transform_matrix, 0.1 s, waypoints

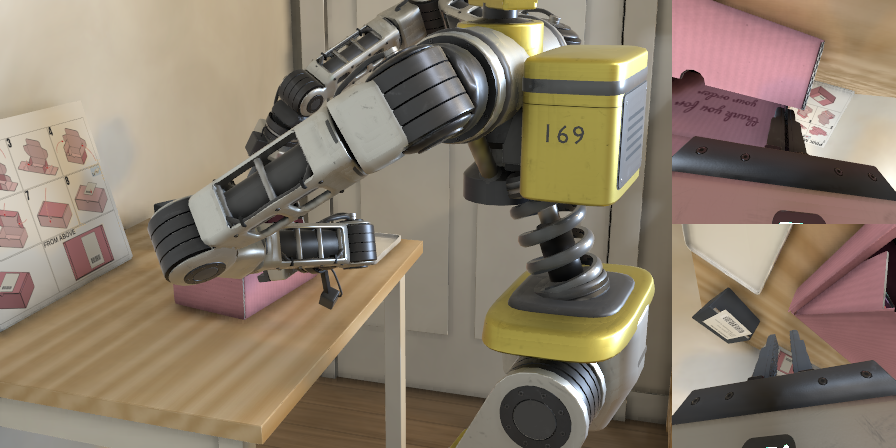R 538 -162 134, 50 7 -86, -71 59 -37, 18. L 433 36 91, 97 1 -24, -2 100 -4, 2. Base. Camera -305 1020 510, 47 -83 -29, -87 -49 -3
right matrix: -0.487 -0.715 0.502 0.538 -0.802 0.594 0.067 -0.162 -0.346 -0.370 -0.862 0.134; gripper: 0.018
left matrix: -0.243 -0.020 0.970 0.433 -0.045 0.999 0.010 0.036 -0.969 -0.041 -0.244 0.091; gripper: 0.002
base: 0.000 0.000 0.000

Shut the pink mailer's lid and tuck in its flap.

right matrix: -0.417 -0.825 0.382 0.571 -0.891 0.454 0.006 -0.093 -0.179 -0.338 -0.924 0.104
left matrix: -0.244 -0.017 0.970 0.433 -0.045 0.999 0.006 0.035 -0.969 -0.043 -0.245 0.090; gripper: 0.000
